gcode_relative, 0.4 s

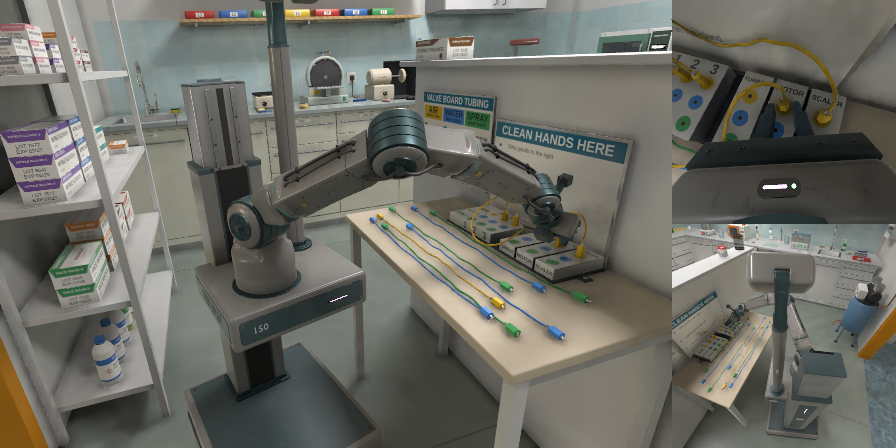R 399 630 764, -12 71 -69, 99 16 -2, 24. Base. Camera 884 -295 1193, -79 48 -37, 53 84 -5

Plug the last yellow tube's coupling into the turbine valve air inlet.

G91 G1 X8.9 Y-60.3 Z40.4 A-6.6 B-2.7 C5.3 S24.4
